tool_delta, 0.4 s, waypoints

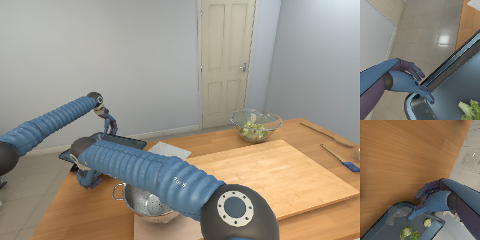R -370 496 551, 0 61 79, -60 64 -49, 48, tips 15 11 144, 23 72 142, 6 76 142, -10 83 137. L -485 502 884, -17 91 -38, -38 -42 -82, 54, tips 15 -7 144, 23 -76 142, 6 -76 142, -11 -77 137. Camera 559, -3 43 90, 100 7 0

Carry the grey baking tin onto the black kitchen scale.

R497501492500500500498t500500500i500500500m500496500r500495500 L500502490500500500501t500500499i500500500m500500500r500500500
